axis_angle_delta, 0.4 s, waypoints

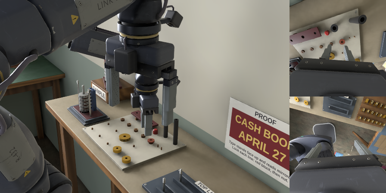R 232 -307 299, 0 0 -100, 0 -100 0, 110. L 540 -83 47, 0 1 -100, -64 -77 -1, 41. Camera -198 -657 567, 72 56 -41, 62 -79 0

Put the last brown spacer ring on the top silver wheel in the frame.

right position: 0.0 0.0 0.0
left position: -0.1 -2.0 -1.8; rotation: -0.21 0.12 -0.97 1.5
